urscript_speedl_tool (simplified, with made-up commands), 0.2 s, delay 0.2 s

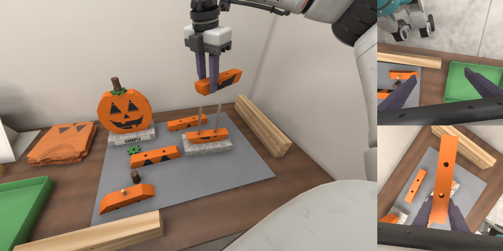R 64 211 445, 14 98 11, 63 0 -78, 37. L -365 234 40, 0 100 0, -87 0 -50, 128. Base. Head -30 41. Camera 493, 0 65 76, 100 0 0

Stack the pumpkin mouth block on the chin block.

right: speedl(in_tool([-0.070, 0.000, -0.006, -0.13, 0.00, 0.72]), a=5)
right: rq_move(254)
left: speedl(in_tool([0.000, 0.000, 0.000, 0.00, 0.00, 0.00]), a=5)
left: rq_move(0)
set_base([0.000, 0.000, 0.00])
set_head([0.00, 0.00])
